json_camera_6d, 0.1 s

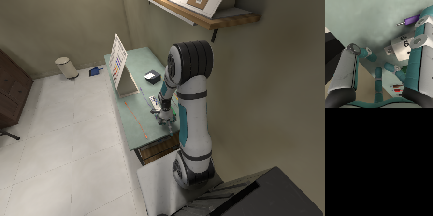R 36 114 882, 8 73 68, 85 -41 33, 26, tips 0 -21 133, 112 -36 130, 12 17 132, -13 17 133, -110 -35 132. Base. Head -25 51. Camera 780, 0 -63 -78
{"arm": {"position": [0.036, 0.114, 0.882], "rotation": [-0.520, -0.550, 0.653, 0.850, -0.409, 0.333], "gripper": 0.026, "thumb": [0.000, -0.021, 0.133], "index": [0.112, -0.036, 0.130], "middle": [0.012, 0.017, 0.132], "ring": [-0.013, 0.017, 0.133], "little": [-0.110, -0.035, 0.132]}, "base": [0.000, 0.000, 0.000], "head": [-0.438, 0.893]}

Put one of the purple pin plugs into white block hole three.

{"arm": {"position": [0.037, 0.121, 0.877], "rotation": [-0.520, -0.547, 0.656, 0.850, -0.410, 0.332], "gripper": 0.027, "thumb": [0.000, -0.021, 0.133], "index": [0.109, -0.036, 0.132], "middle": [0.013, 0.017, 0.133], "ring": [-0.013, 0.017, 0.133], "little": [-0.113, -0.037, 0.129]}, "base": [0.000, 0.000, 0.000], "head": [-0.438, 0.893]}
